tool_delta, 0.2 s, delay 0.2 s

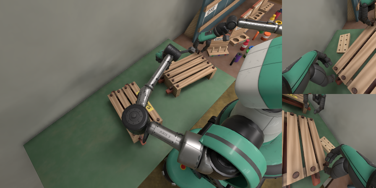R 333 708 743, -3 100 -2, -97 -3 26, 15, tips 15 32 124, 24 62 126, 6 62 125, -10 41 62, -22 39 57. L 102 675 600, 0 100 -1, 20 -1 -98, 30, tips 15 -25 124, 24 -69 125, 6 -70 125, -10 -40 66, -22 -39 60. Base. Camera 828, -5 85 52, 100 6 0

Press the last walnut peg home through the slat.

R500502486503496500492t500504500i500494500m500496500r500499504l500500502 L500500500500500500501t500500500i500500500m499500500r500499500l500501500 B500500500
